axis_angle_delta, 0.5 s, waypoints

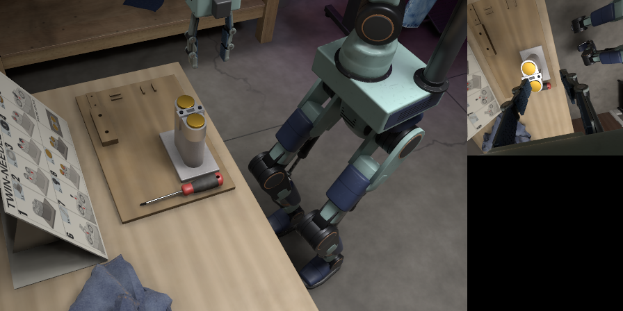R 450 -85 1097, -1 1 -100, -99 15 1, 60. Camera 959 657 1851, -41 -49 -77, -83 55 9

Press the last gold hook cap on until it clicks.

done
